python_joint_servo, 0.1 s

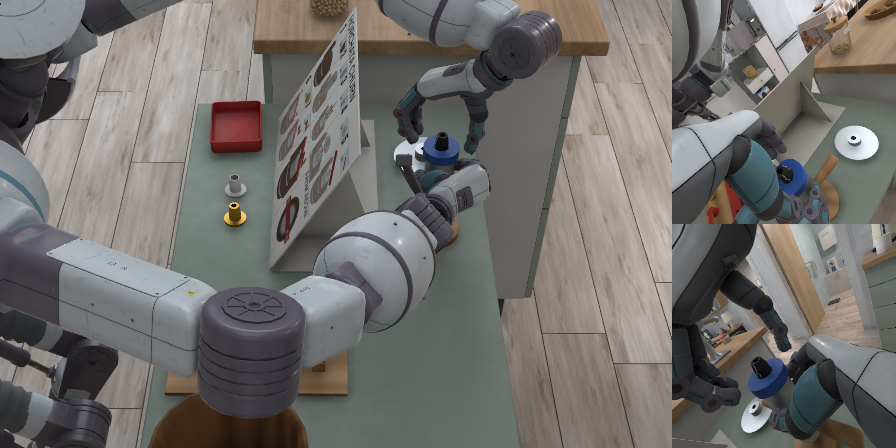R joints -45 142 64 100 127 -2 37, 800 81 899, -18 85 -49, 98 21 0, 41, tips 22 26 153, 29 87 154, 6 88 154. L joints 148 12 -121 62 132 -115 -166, 799 87 976, -1 -1 -100, 88 -47 0, 74, tips 22 -11 153, 30 -105 154, 6 -105 154. Torso joints 291. Base. Camera 535 -1176 2013, 5 72 -70, 100 -7 0
right.servo_j([-0.783, 2.478, 1.112, 1.752, 2.223, -0.033, 0.654])
right.gripper.move(0.041)
right.move_thumb(0.022, 0.026, 0.153)
right.move_index(0.029, 0.087, 0.154)
right.move_middle(0.006, 0.088, 0.154)
left.servo_j([2.587, 0.203, -2.118, 1.077, 2.297, -2.010, -2.899])
left.gripper.move(0.074)
left.move_thumb(0.022, -0.011, 0.153)
left.move_index(0.030, -0.105, 0.154)
left.move_middle(0.006, -0.105, 0.154)
torso.move(0.291)
base.move(0.000, 0.000, 0.000)

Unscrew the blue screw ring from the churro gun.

right.servo_j([-0.805, 2.481, 1.120, 1.742, 2.217, -0.035, 0.648])
right.gripper.move(0.026)
right.move_thumb(0.027, 0.075, 0.133)
right.move_index(0.029, 0.054, 0.142)
right.move_middle(0.007, 0.070, 0.148)
left.servo_j([2.581, 0.203, -2.117, 1.074, 2.294, -2.008, -2.900])
